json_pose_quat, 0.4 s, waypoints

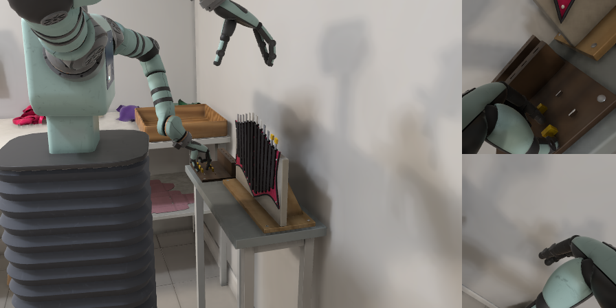R 359 -334 483, 0 0 -100, 100 0 0, 81, tips 13 -10 103, 18 89 104, 3 90 105. L 337 410 16, 9 2 -100, -98 -20 -9, 11, tips 13 -23 104, 13 -56 105, 5 -37 62. Base. Camera 201 -1249 581, 14 95 -29, 99 -15 0
{"right": {"position": [0.359, -0.334, 0.483], "rotation": [0.001, -0.707, -0.707, 0.000], "gripper": 0.081, "thumb": [0.013, -0.010, 0.103], "index": [0.018, 0.089, 0.104], "middle": [0.003, 0.090, 0.105]}, "left": {"position": [0.337, 0.410, 0.016], "rotation": [0.036, -0.773, 0.633, -0.029], "gripper": 0.011, "thumb": [0.013, -0.023, 0.104], "index": [0.013, -0.056, 0.105], "middle": [0.005, -0.037, 0.062]}, "base": [0.000, 0.000, 0.000]}

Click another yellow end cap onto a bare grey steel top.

{"left": {"position": [0.337, 0.410, 0.015], "gripper": 0.005, "thumb": [0.013, -0.027, 0.104], "index": [0.013, -0.052, 0.105]}}
